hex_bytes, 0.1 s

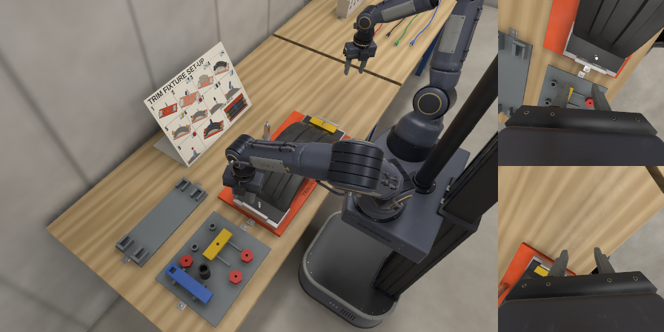R 414 874 1122, 0 100 0, 99 0 15, 50. L -21 896 546, 0 100 1, 96 0 -30, 41. Base. Camera 1046, -1 80 60, 100 1 0

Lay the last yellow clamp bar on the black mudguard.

8008008008008008008BA6BF78B8677F27FD8FCA09800800800
